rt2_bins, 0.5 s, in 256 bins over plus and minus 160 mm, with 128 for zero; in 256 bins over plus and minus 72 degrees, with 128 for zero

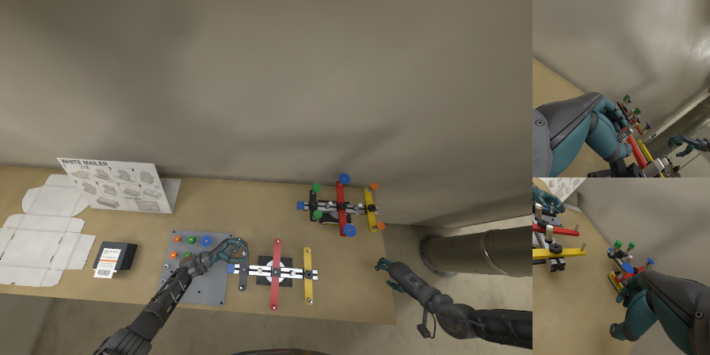R 156 -427 1053, 1 0 -100, 93 38 1, 38, tips 15 20 124, 24 73 126, 6 74 125, -10 40 66. L 258 89 986, -31 -95 0, -95 31 -8, 29, tips 15 -25 124, 24 -68 125, 6 -69 125, -10 -41 64. Base. Camera 219 -3 1836, 40 -2 -92, -5 -100 0

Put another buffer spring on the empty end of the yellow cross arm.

0 128 128 128 128 128 128 154 128 128 128 128 128 128 128 128 128 128 128 128 133 149 147 129 127 128 182 128 127 128 128 129 128 128 129 127 128 129 129 128 128 128
